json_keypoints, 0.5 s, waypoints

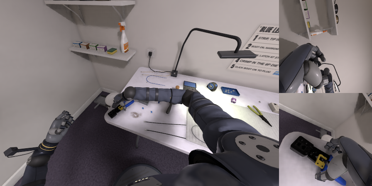R 557 -37 771, 0 1 -100, 87 49 0, 76, tips 15 1 124, 21 92 126, 4 92 125, -13 93 122, -28 94 108. L 447 211 942, -7 -82 57, -100 9 0, 10, tips 17 -29 106, 18 -65 108, 7 -43 74, -10 -40 66, -21 -39 59. Base. Head -20 46. Camera 126 -28 1328, 65 -24 -72, -34 -94 0
{"right": {"points": [556.7, -37.8, 891.2, 514.8, -60.7, 771.2, 598.2, -13.3, 771.3], "thumb": [14.9, 1.3, 124.3], "index": [21.2, 92.1, 125.6], "middle": [3.9, 92.2, 125.3], "ring": [-12.9, 92.6, 121.8], "little": [-27.7, 93.6, 107.6]}, "left": {"points": [456.1, 309.3, 872.7, 432.4, 212.7, 941.5, 462.1, 210.1, 941.5], "thumb": [17.3, -29.2, 106.5], "index": [17.8, -64.7, 108.1], "middle": [6.5, -43.3, 74.1], "ring": [-10.1, -40.5, 66.1], "little": [-21.1, -39.1, 59.5]}, "base": [0.0, 0.0, 0.000], "head": [-0.351, 0.799]}

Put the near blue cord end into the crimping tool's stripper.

{"right": {"points": [557.0, -37.4, 957.9, 515.1, -60.5, 837.9, 598.2, -13.2, 837.8], "thumb": [15.0, 1.5, 124.3], "index": [21.2, 92.3, 125.0], "middle": [3.9, 91.7, 125.6], "ring": [-13.0, 92.4, 121.8], "little": [-27.7, 93.8, 107.7]}, "left": {"points": [455.8, 309.2, 872.9, 432.2, 212.6, 941.7, 461.8, 210.0, 941.7], "thumb": [17.2, -29.3, 106.2], "index": [17.8, -64.7, 108.0], "middle": [6.5, -43.5, 73.7], "ring": [-10.2, -40.3, 65.4], "little": [-21.6, -38.9, 59.5]}, "head": [-0.349, 0.798]}
